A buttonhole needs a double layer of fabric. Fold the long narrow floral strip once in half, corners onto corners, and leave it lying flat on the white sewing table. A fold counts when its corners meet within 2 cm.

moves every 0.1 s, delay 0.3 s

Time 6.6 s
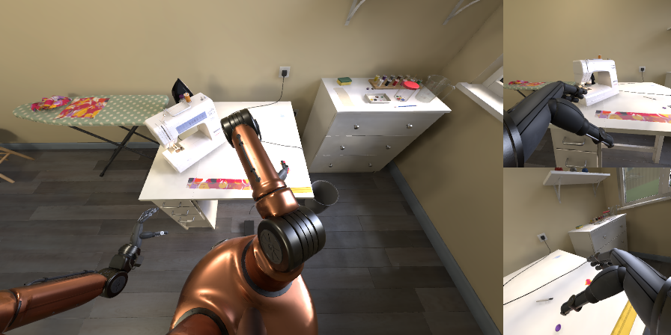C555 R525666362465540584591494541080t513490603i518589604m503590605r489590602e489591343 L409669297559554561548537421081t513510603i518411604m503411605r489410602e383584227

hold
Rm500499500
Ri498500500m500484499r500491501
Ri496500500m500463488r500464495
Ri496500500m501454468r502447472
Ri497500500m502466464r502458456
Rm501485474r502482465
Rr501497483
Rm500499494r500499494
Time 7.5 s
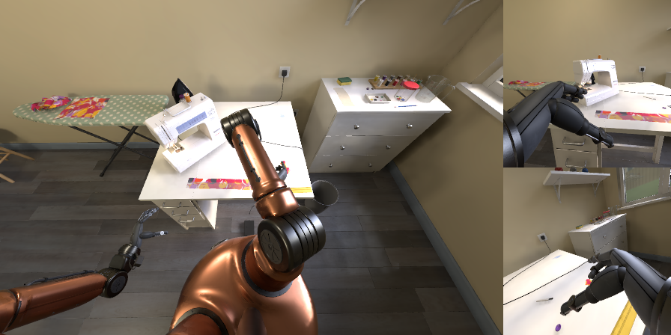C555 R525666362465540584591494541064t513490603i514589604m504544583r490542586e489591343 L409669297559554561548537421081t513510603i518411604m503411605r489410602e383584227

Rr500500495
Re513496505
Re534492511
Re547491513
R501499500e550494510
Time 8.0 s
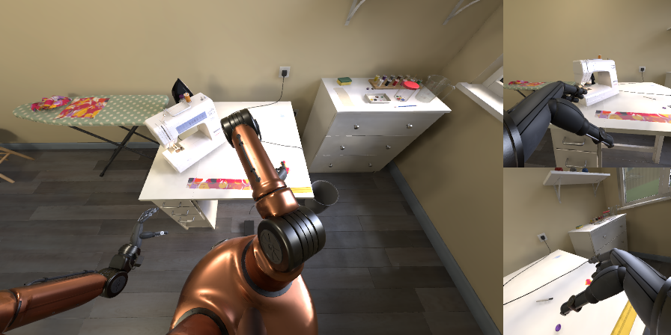C555 R525667362465540584591494541060t513489603i513589604m505536563r492533556e490591343 L409669297559554561548537421081t513510603i518411604m503411605r489410602e383584227

Re551496507
Re550499504
R500499500e549501501
Re547503498
Re547507495
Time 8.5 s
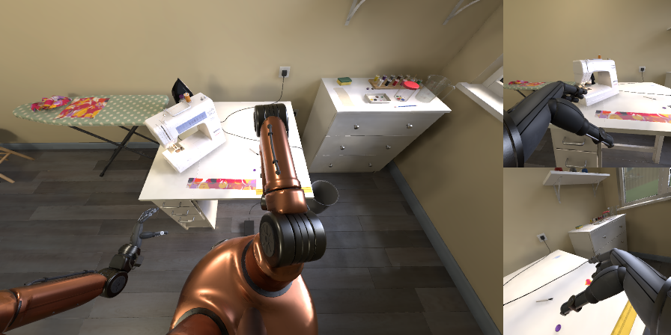C555 R525666362465541585591494540060t513489603i513589604m505536563r491534555e512587348 L409669297559554561548537421081t513510603i518411604m503411605r489410602e383584228

R501499500e544507493
Re543508491
R500499500e544513487
Re543515485
R501499500501500501500e542516483
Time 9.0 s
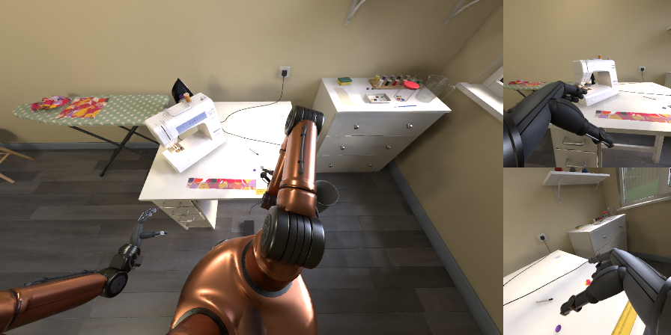C555 R525667362465541584591494540060t513489603i513589604m505536563r491534555e538590347 L409669297559554561548537421081t513510603i518411604m503411605r489410602e383584227

Re539518481
Re536520479
Re536521476 Le500501500
Re535522474
Re534525470
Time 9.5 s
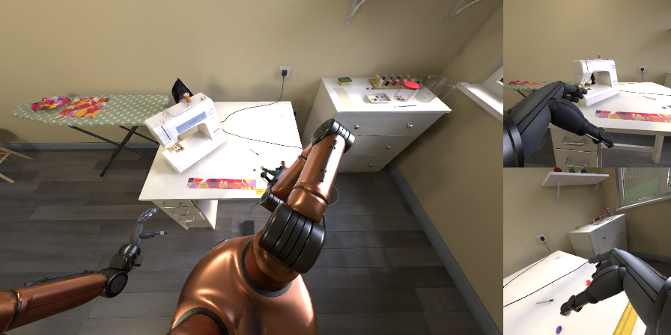C555 R525666362465540585591494540060t513489603i513589604m505536563r491534555e560597339 L409669297559554561548537421081t513510603i518411604m503411605r489410602e383584228

R500499500e532527467
R501499500e527529465
R500500500501499499500t500506501i500494501e522527468
R498502499501494495500t500512501i500489501e512513481
R495505499502488491500t500515501i500485501
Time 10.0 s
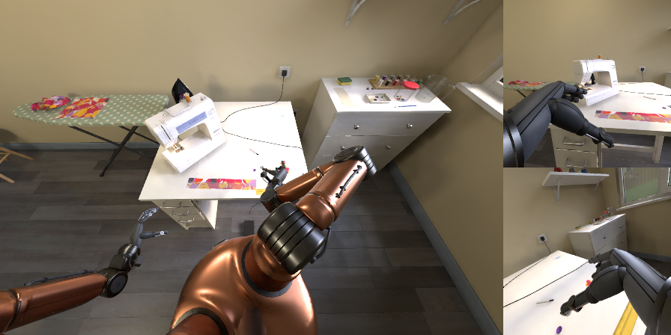C555 R524666362465541584591495541060t513489603i513589604m505536563r491534555e578610324 L409669297559554561548537421081t513510603i518411604m503411605r489410602e383584227

R492507500502483487500t500512500i500487500
R489509500502480485500t500512500i500488500e499485506 L500499500
R487510499503477483500t500506500i500495500m500500499e498485506
R487511499503475481500t501517498i501484498m500500498r500501498e494480511
R487511500503475480500t500504500i500495500m500500499r500501500e490478515
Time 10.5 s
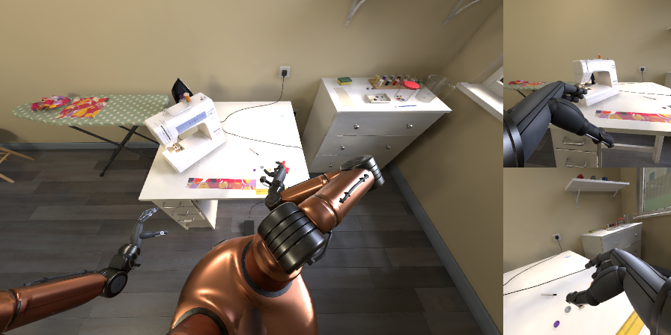C555 R522669362456545578580480557035t513506605i513571605m505536563r491534555e584614317 L409668297559554561548537421081t513510603i518411604m503411605r489410602e383583227

R487511500503475480500t501516497i501484497m500500498r500500499e489478515
R487511500503475481500t499495501i499506501m500500501r500499501e488479515
R487511500503475481500i499508501e486481514
R486512501503475481500t499491501r500500501
R486512501502475481500
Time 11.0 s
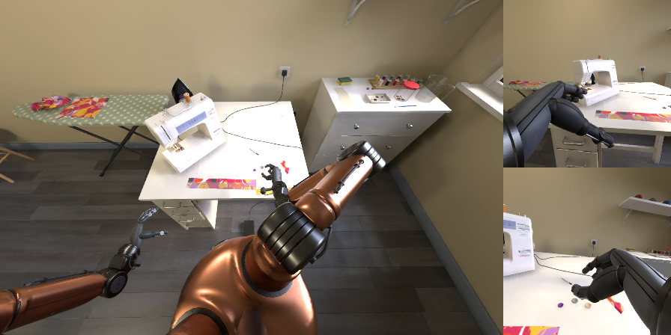C555 R514675361443559557535455582011t513522603i514555604m505536561r491534554e580604323 L409668297559554561548537421081t513510603i518411604m503411605r489410602e383583227

R486512501503475480500
R487512501503475480500
R487513502503475481500
R487513503503475481500
R488514503502475481500
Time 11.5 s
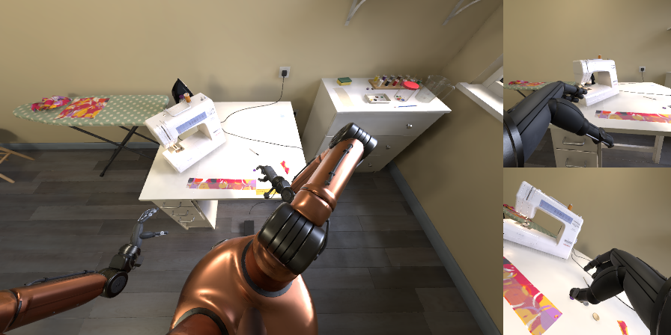C555 R507683361446577534477448582025t512513604i512565605m505536562r491534556e571594331 L409669297559554561548537421081t513510603i518411604m503411605r489410602e383584227

R488514503502475480500
R489515503503475480500
R490515503503475481500
R490515504503475481500
R491516505503476481500
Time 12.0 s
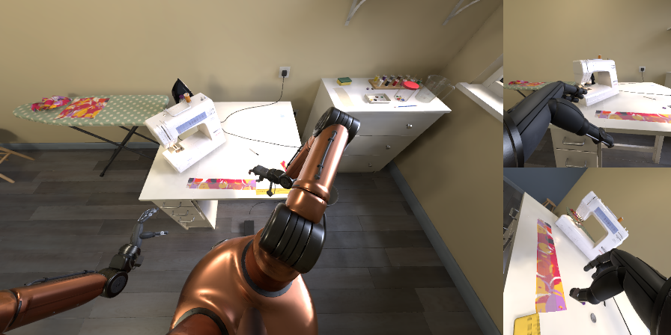C555 R501691362466592517426462556025t512513604i512566605m505536562r491534556e558586339 L409669297559554561548537421081t513510603i518411604m503411605r489410602e383584227

R493515505503478482500
R495513504502481485500
R497509503502485488500
R498507502501490492500
R499506501501495496500
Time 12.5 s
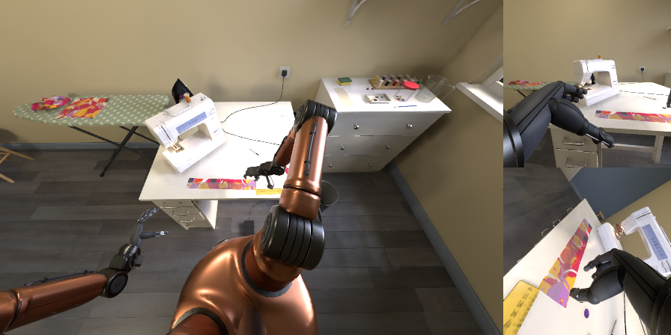C555 R498700364492599513402490515025t512513604i512566605m505536562r491534556e543584344 L409669297559554561548537421081t513510603i518411604m503411605r489410602e383584227

R500506500500498499500
hold
R500501500500500500500
hold
hold
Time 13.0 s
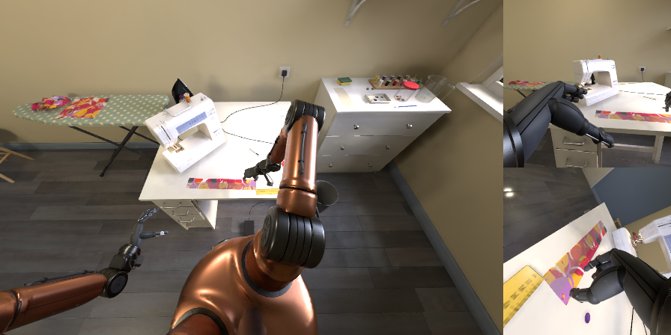C555 R497704365500599514400500502025t512513604i512566605m505536562r491534556e537585346 L409669297559554561548537421081t513510603i518411604m503411605r489410602e383584227

hold
R500502499
R500504497
R501504497500501500500
R501504497
R501505497e505507500
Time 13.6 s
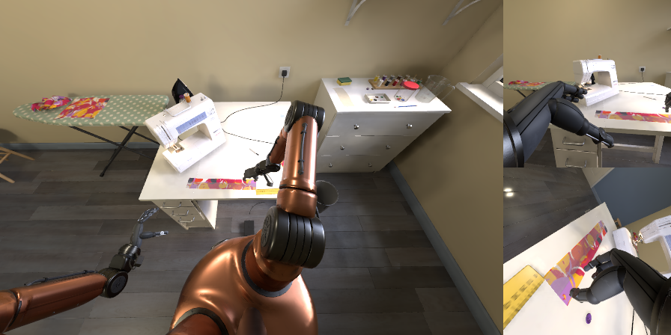C555 R497705365500599514400500502025t512513604i512566605m505536562r491534556e537585346 L409669297559554561548537421081t513510603i518411604m503411605r489410602e383584227

R501505497
R502505498500501500500
R501505499
R501505499
R500505499
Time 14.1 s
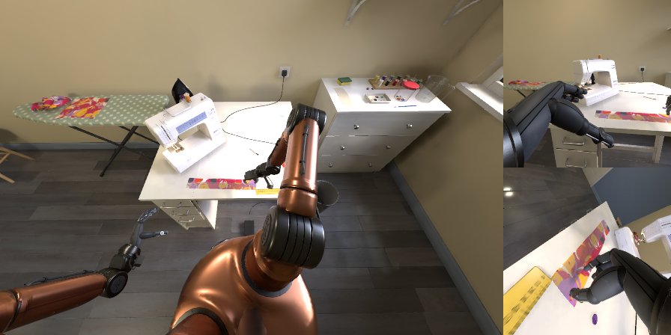C555 R498707363501599514400500503025t512513604i512566605m505536562r491534556e538588346 L409669297559554561548537421081t513510603i518411604m503411605r489410602e383584227

R500506500
R500506500
R500505500
R500505500
R500500500
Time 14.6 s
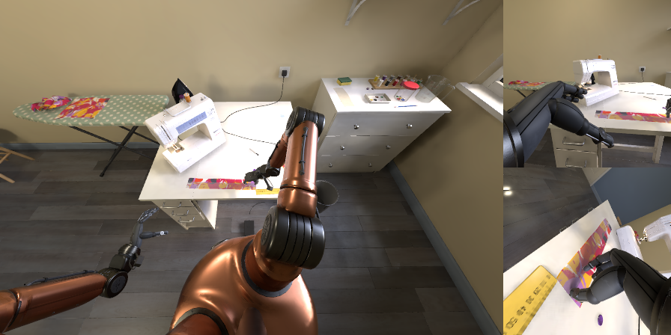C555 R498711363501599514400500504025t512513604i512566605m505536562r491534556e539591347 L409669297559554561548537421081t513510603i518411604m503411605r489410602e383584227

hold
hold
hold
hold
hold
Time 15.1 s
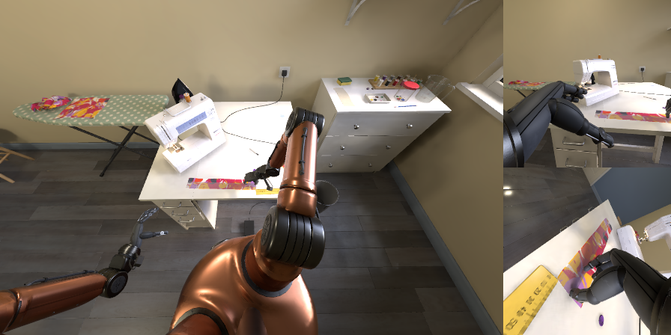C555 R498711363501599514400500504026t512513604i512565605m505536562r491534556e538591347 L409669297559554561548537421081t513510603i518411604m503411605r489410602e383584227

R501500500t501501500
R501501500
hold
R500502500
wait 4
Rt500505500i500495500
R500503500
Ri500494500
R500502500i500494500
Rt501505500i501494500
Ri501493500
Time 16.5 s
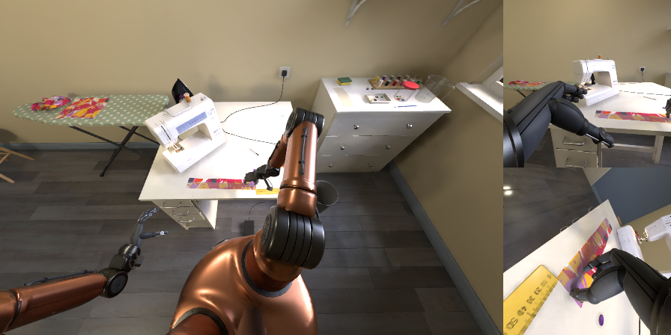C555 R498711363501599514400500504023t512514604i512564606m505536562r491534556e538591347 L409669297559554561548537421081t513510603i518411604m503411605r489410602e383584228

Rt501505500i501493500
Ri500492499
R502503499t500504500i500491499
Rt500504500
Rt501504500i501494500
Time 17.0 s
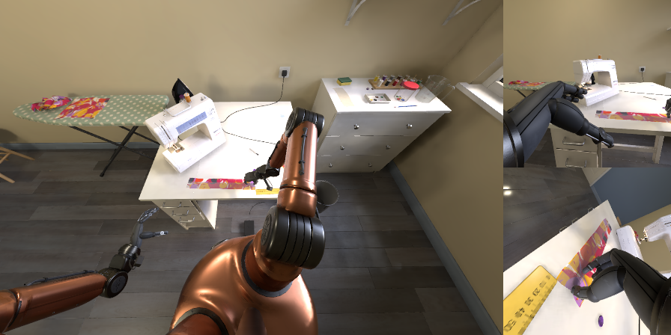C555 R497711364500599514400500504016t512519605i513560606m505536562r491534556e538591347 L409669297559554561548537421081t513510603i518411604m503411605r489410602e383584228

Rt501505500i501494500
Rt501505500i501494500
Rt500505500i501493500
R502503500t500505500i501492499
Rt500505500i501491498
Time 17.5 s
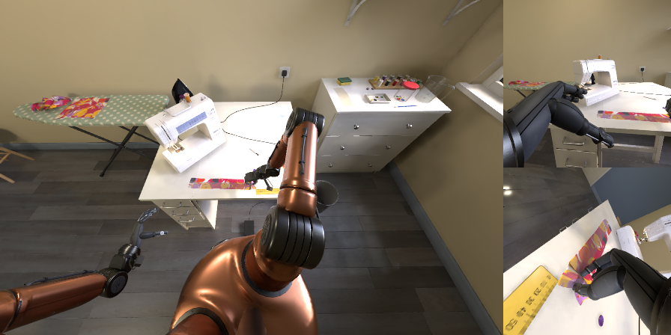C555 R498711363500599514400500504007t512524605i513551606m505536562r491534556e539591347 L409669297559554561548537421081t513510603i518411604m503411605r489410602e383584228

Rt500505500i502490497
R501502500t500505500i501494498
Rt500502499i500498499
Rt501506498i501493498m500500499r500500499
Rt501508497i502490497m500500497r500500497
